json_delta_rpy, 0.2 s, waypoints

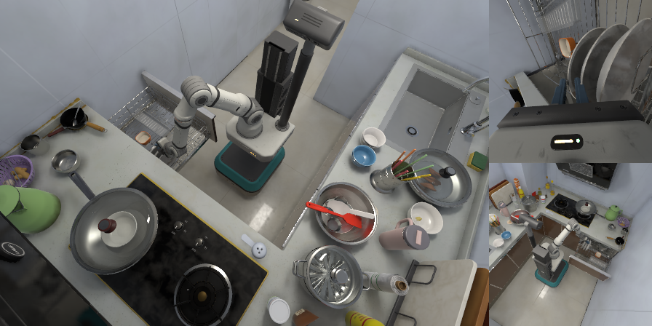R 485 -346 703, 12 -79 -59, 14 61 -78, 16. Base. Camera 692 386 1857, -34 -21 -92, -60 80 3

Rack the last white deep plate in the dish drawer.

{"arm": {"position": {"x": 2.0, "y": 14.0, "z": 10.0}, "rotation": {"roll": -0.3, "pitch": 0.1, "yaw": -0.1}, "grip": 0.14}, "base": {"forward": 0.2, "left": 0.0, "turn_left": 0.0}}
